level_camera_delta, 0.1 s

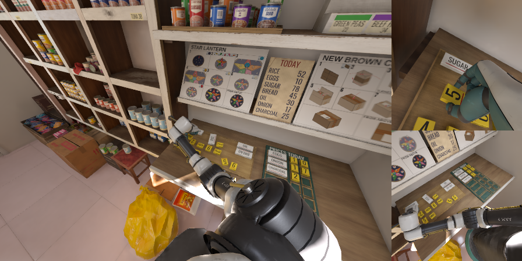R -45 600 652, -13 98 11, 53 -2 85, 16, tips 15 26 124, 15 70 125, 6 43 65, -10 40 58, -21 40 52. Base. Head -45 40. Camera 660, 0 65 76, 100 0 0

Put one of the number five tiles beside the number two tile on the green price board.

R542500491500515500486t501511497i502490497m500500499r500501500l500500499 B500500500
